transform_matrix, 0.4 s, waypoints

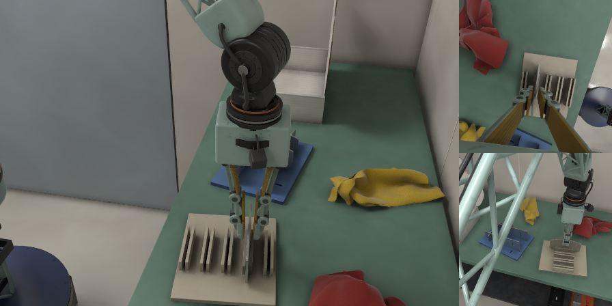R 843 -188 93, 0 0 -100, -99 -11 0, 16. Camera 937 -884 743, -15 81 -57, 98 19 1
matrix: 0.115 -0.993 -0.004 0.843 -0.993 -0.115 -0.003 -0.188 0.003 0.004 -1.000 0.093; gripper: 0.016

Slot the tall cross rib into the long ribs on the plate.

matrix: 0.115 -0.993 0.006 0.843 -0.993 -0.115 0.000 -0.188 0.001 -0.006 -1.000 0.092; gripper: 0.000
